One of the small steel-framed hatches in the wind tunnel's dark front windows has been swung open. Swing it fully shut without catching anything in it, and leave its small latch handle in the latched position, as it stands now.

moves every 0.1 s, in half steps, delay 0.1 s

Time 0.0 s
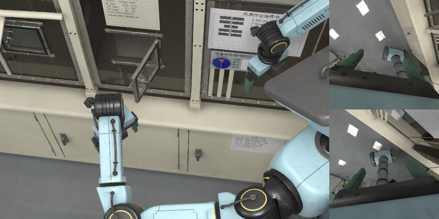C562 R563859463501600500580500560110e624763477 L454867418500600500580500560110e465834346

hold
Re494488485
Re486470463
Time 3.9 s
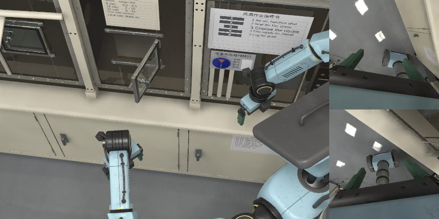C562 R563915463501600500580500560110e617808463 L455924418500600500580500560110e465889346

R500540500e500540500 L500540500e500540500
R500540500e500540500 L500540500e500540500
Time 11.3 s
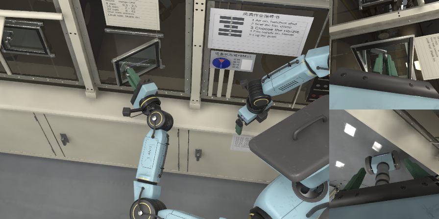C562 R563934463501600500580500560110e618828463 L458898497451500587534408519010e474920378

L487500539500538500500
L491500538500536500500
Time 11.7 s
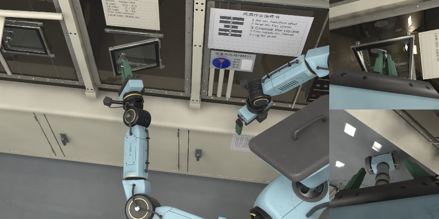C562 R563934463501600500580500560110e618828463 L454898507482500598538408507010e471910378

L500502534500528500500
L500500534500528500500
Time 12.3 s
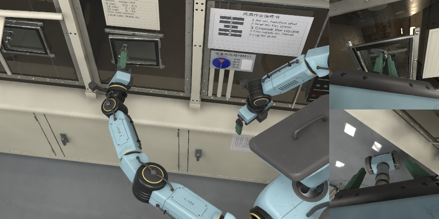C562 R563934463501600500580500560110e618828463 L453898516511500599539408496010e476887392

L503498514
L504498509502500499500
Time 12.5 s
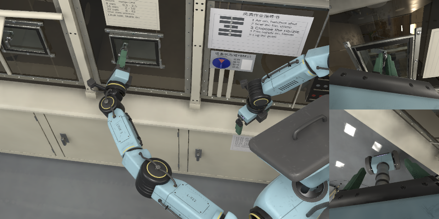C562 R563934463501600500580500560110e618828463 L453898517515501599539408495010e479888396

hold
hold
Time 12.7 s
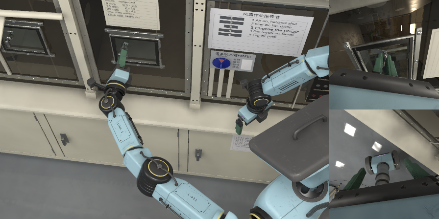C562 R563934463501600500580500560110e618828463 L453898517515500599539408495010e480888397

L504498505505500541500
L504498505512498581500
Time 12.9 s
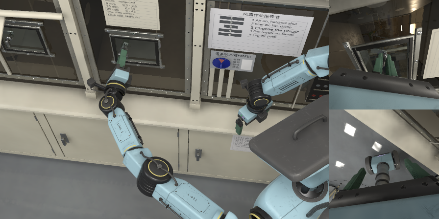C562 R563934463501600500580500560110e618828463 L453898517515500599542410494010e480888397

L504498505513498596500
L502500506513500596500
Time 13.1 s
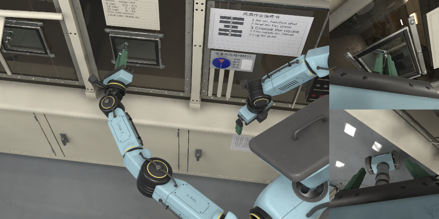C562 R563934463501600500580500560110e618828463 L453898517514500599570430490010e480889397

L502500506511500590500
L502500506510498582500
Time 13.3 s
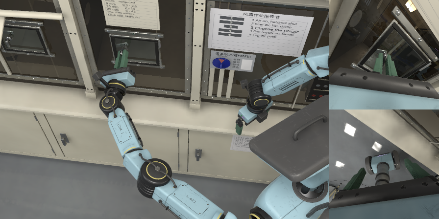C562 R563934463501600500580500560110e618828463 L453898517515500599590459487010e479890396

L500502506508498565500
L500502506507500545500
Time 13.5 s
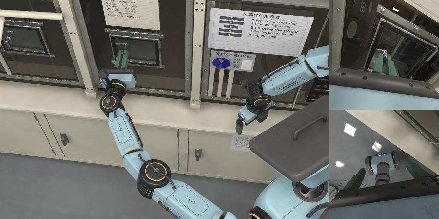C562 R563934463501600500580500560110e618828463 L454898517515500599598486485010e479891396

L498502507503500525500
hold
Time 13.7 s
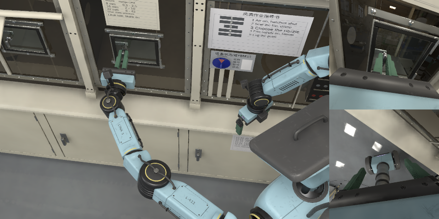C562 R564934463501600500580500560110e618828463 L454898517515500599599499485010e479891396

hold
L498502505501498504540
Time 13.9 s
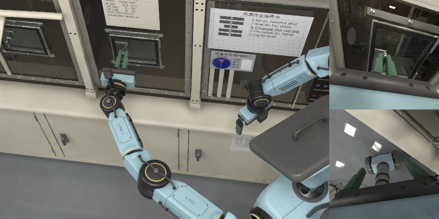C562 R563934463501600500580500560110e618828463 L454898517515500599599500485010e479892396

L498502501501498504540
L497502497500500504540
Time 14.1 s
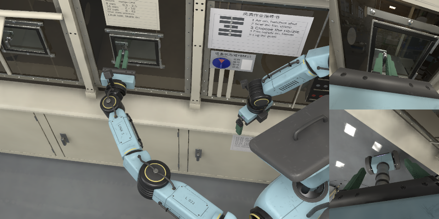C562 R563934463501600500580500560110e618828463 L454898517514500599599500486016e479892396

L497500486501500504536
L494498457
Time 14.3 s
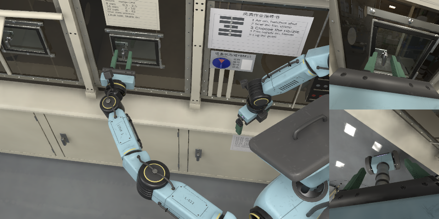C562 R563934463501600500580500560110e618828463 L453898517515500599599501485045e479891395

L489502427
L485500407
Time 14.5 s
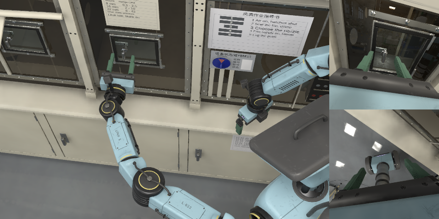C562 R563934463501600500580500560110e618828463 L453898511514500599599502486060e475891390

L488498404
L492498417
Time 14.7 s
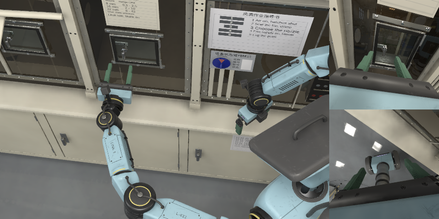C562 R563934463501600500580500560110e618828463 L451898500514499599599502486060e469891378

L494500440
L497500469
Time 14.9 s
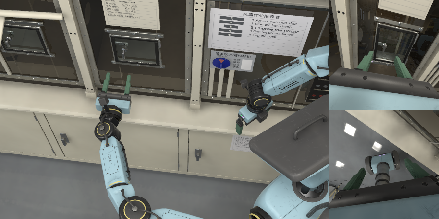C562 R563934463501600500580500560110e618828463 L450898492514499599599502486060e466891367

hold
L500500500
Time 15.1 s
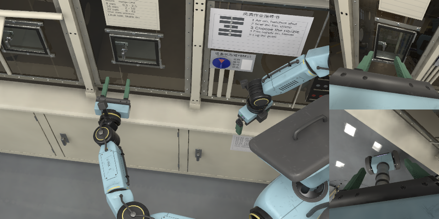C562 R563934463501600500580500560110e618828463 L450898489514499599599502486060e465891363

hold
hold
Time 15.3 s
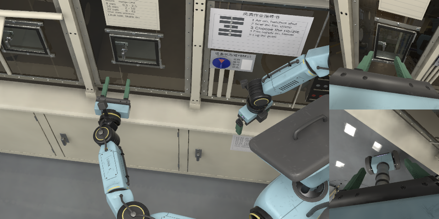C562 R563934463501600500580500560110e618828463 L450898489514500599599502486060e465891363

hold
hold
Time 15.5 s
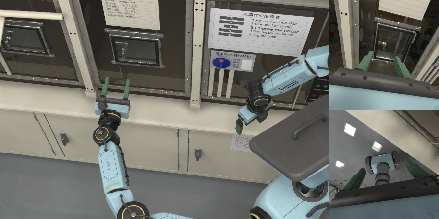C562 R563934463501600500580500560110e618828463 L449898489514500599599502486060e465891363

hold
hold
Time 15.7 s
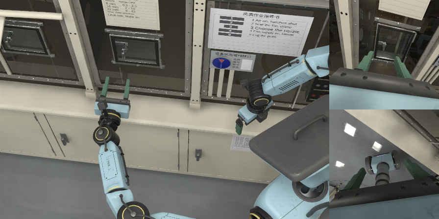C562 R563934463501600500580500560110e618828463 L449898489514500599599502486060e465891363

hold
hold
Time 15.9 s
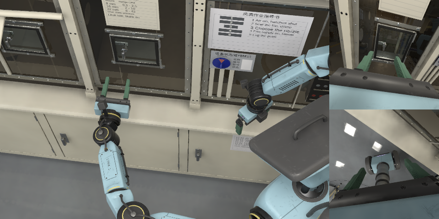C562 R563934463501600500580500560110e618828463 L449898489514500599599502486060e465891363

done
